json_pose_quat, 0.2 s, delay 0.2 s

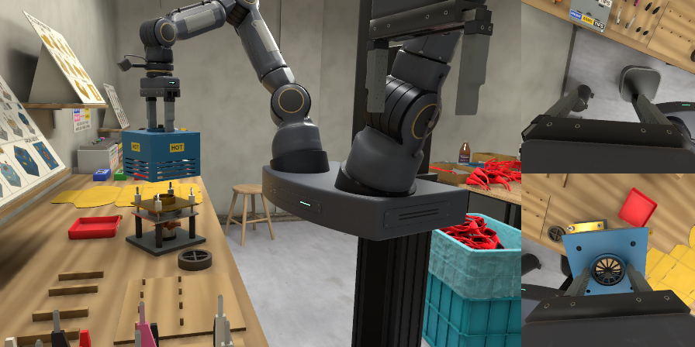R 415 -245 280, 0 0 -100, 31 -95 0, 67. L 299 438 343, 0 0 -100, 0 -100 0, 110. Base. Camera 654 744 337, -46 -87 -17, -88 47 2
{"right": {"position": [0.415, -0.245, 0.280], "rotation": [0.002, 0.988, 0.157, -0.001], "gripper": 0.067}, "left": {"position": [0.299, 0.438, 0.343], "rotation": [0.000, -1.000, 0.000, 0.001], "gripper": 0.110}, "base": [0.000, 0.000, 0.000]}

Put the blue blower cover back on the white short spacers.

{"right": {"position": [0.427, -0.174, 0.280], "rotation": [-0.001, 0.988, 0.157, 0.001], "gripper": 0.055}, "left": {"position": [0.299, 0.439, 0.343], "rotation": [0.000, -1.000, 0.000, 0.000]}}
